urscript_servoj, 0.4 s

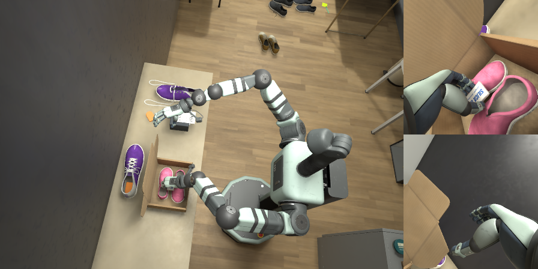R joints 130 35 52 81 15 -8 -42, 678 -126 1257, 35 41 -84, 84 27 48, 72, tips 12 -3 104, 18 81 105, 3 81 106, -10 82 102. L joints 107 10 53 80 48 14 -17, 617 66 966, 1 0 -100, -100 -1 -1, 33, tips 13 -15 104, 18 -61 105, 3 -61 105, -11 -60 102. Torso joints 803. Base. Camera 539 381 2364, -3 -40 -91, -99 -13 9
servoj([2.2706, 0.6183, 0.9122, 1.4185, 0.2681, -0.1452, -0.7359]) # right
rq_move(27) # right
set_thumb([0.012, -0.003, 0.104]) # right
set_index([0.018, 0.081, 0.105]) # right
set_middle([0.003, 0.081, 0.106]) # right
set_ring([-0.010, 0.082, 0.102]) # right
servoj([1.8652, 0.1672, 0.9245, 1.3946, 0.8298, 0.2425, -0.3029]) # left
rq_move(151) # left
set_thumb([0.013, -0.015, 0.104]) # left
set_index([0.018, -0.061, 0.105]) # left
set_middle([0.003, -0.061, 0.105]) # left
set_ring([-0.011, -0.060, 0.102]) # left
set_torso([0.803])
set_base([0.000, 0.000, 0.0000])

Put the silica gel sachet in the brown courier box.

servoj([2.2664, 0.6009, 0.9163, 1.4058, 0.2704, -0.1449, -0.7275]) # right
rq_move(37) # right
set_thumb([0.013, 0.000, 0.105]) # right
set_index([0.018, 0.080, 0.105]) # right
set_middle([0.003, 0.080, 0.106]) # right
set_ring([-0.010, 0.080, 0.102]) # right
servoj([1.8597, 0.1647, 0.9218, 1.3930, 0.8267, 0.2438, -0.3033]) # left
rq_move(199) # left
set_thumb([0.012, -0.022, 0.103]) # left
set_index([0.018, -0.057, 0.105]) # left
set_middle([0.003, -0.058, 0.105]) # left
set_base([0.000, 0.000, -0.0001])
